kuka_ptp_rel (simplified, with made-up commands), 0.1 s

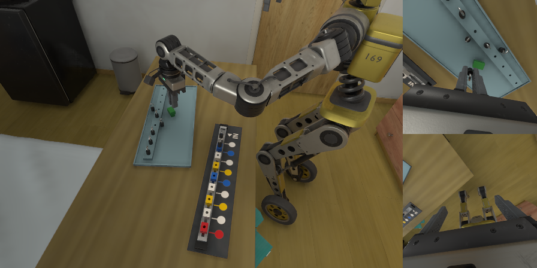R joints 123 18 -87 98 -57 98 -97, 341 -16 300, 0 0 -100, 0 -100 0, 110. L joints 54 69 -42 80 -106 101 -108, 442 496 85, 0 1 -100, 93 -38 0, 12. Torso joints 367. Base. Camera -30 984 641, 39 -56 -73, -81 -59 1

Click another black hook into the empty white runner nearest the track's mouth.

L: PTP_REL {A1 -4.31, A2 5.64, A3 0.78, A4 3.80, A5 4.28, A6 -3.42, A7 3.32}
L: GRIP(0.0)
